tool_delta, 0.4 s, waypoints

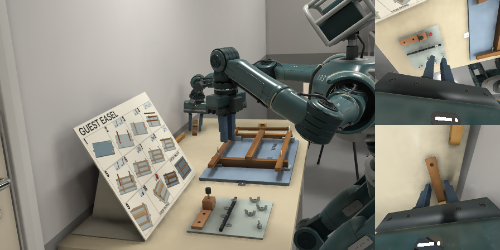R 3 526 1921, -12 99 1, -99 -12 4, 33. L 88 347 1160, 0 100 0, 74 0 68, 16. Base. Camera 1323, -2 26 97, 100 6 0

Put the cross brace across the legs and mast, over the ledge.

R500497501501501497492 L500500500 B500500500
